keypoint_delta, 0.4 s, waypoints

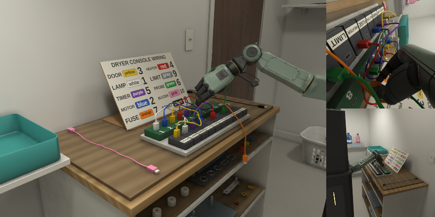R 151 316 1040, -50 74 46, -67 1 -75, 2, tips 20 41 149, 21 71 150, 8 54 76, -13 51 67. Base. Camera 1267, 0 32 95, 100 0 0

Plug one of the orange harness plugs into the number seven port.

R505504499492495499497494506t504534486i507467484m500500500r500500500 B500500500
